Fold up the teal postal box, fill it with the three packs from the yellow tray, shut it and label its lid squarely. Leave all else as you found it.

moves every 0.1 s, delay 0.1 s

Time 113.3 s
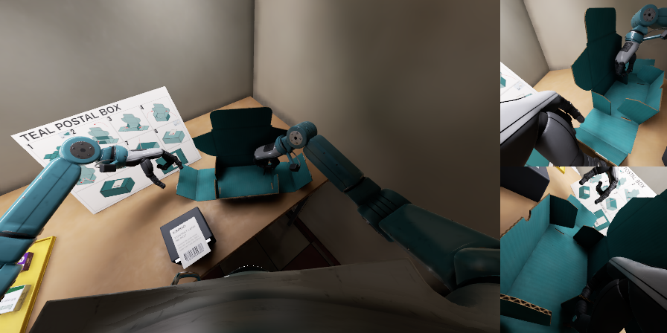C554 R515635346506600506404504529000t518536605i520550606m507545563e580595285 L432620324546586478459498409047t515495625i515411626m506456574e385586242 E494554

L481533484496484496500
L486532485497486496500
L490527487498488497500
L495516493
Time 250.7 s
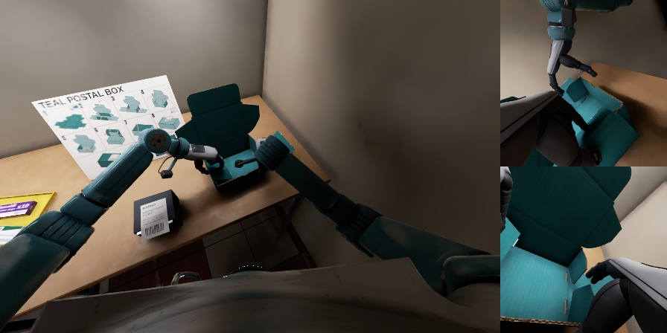C554 R510624348500600508500492600096t515479619i521615619m504615620e567601279 L467627338513599506409515461022t514480624i515429625m506456570e404589266 E494554

R501488512497488500500i500506496 L500498501502490496500
R502494515496486499500t501497497 L500498501501494498500i500502500
R502497516496484499500 Li500501500
R502498516496484500500t498498499
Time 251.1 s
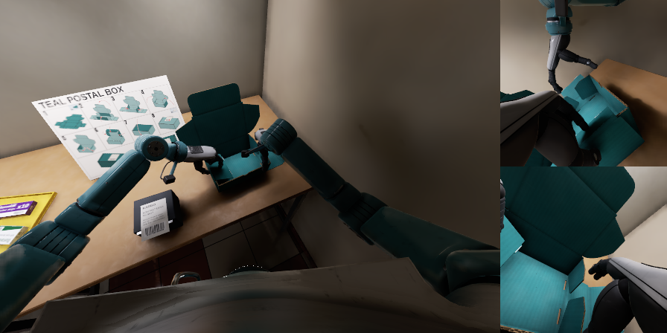C554 R511620354501600502477498597096t516473614i521621615m504621616e570597285 L467626338516598509414519453020t514478623i516430626m506456570e403591263 E494554

R501499516496485500500 Lt500499500i499500500
R501502513497487500500
R501504509498491500500 Li499499500
R501503504 Lt501500500
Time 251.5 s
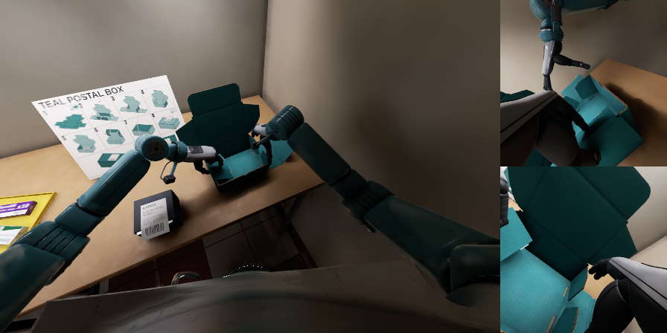C554 R511621359501600498462502592096t516473614i521621615m504621616e571593289 L467626338516598509414519453021t514478623i515429626m506456571e403591263 E494554

R500500502500499500500
R500500500
Li500499500
Lt500500501
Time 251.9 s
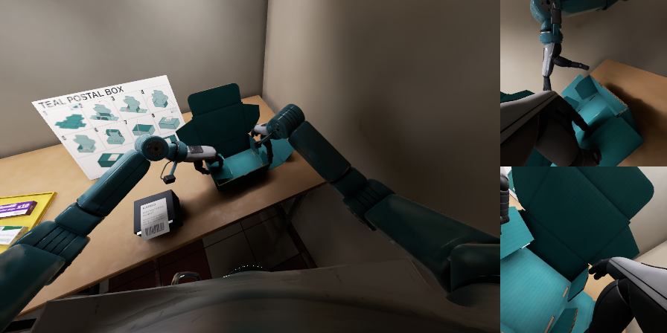C554 R511621359501600498461502592096t516473614i521621615m504621616e571593290 L467626338516598509414519453021t515479623i515429626m506456571e403591263 E494554

Lt500501501
L501501500
hold
hold
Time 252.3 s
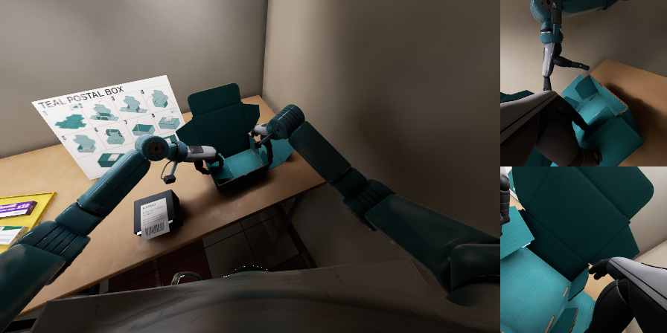C554 R511621359501600498461502592096t516473614i521621615m504621616e571593290 L467626338516598509414519453023t515480624i515428626m506456571e403591263 E494554

L500500500t500500499
Li501500500
hold
R501502502
R503505503
R503506503
R501506502
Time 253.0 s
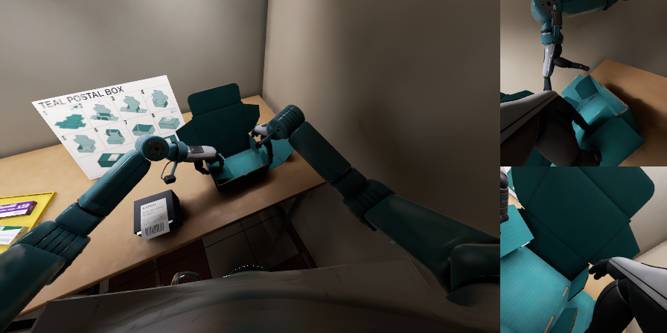C554 R512623360501600498461502592096t516473614i521621615m504621616e572593289 L467626338516598509414519453023t515480623i516428626m506456571e403591263 E494554

R500505501 Li499500500
R500505500
Li499501500
hold
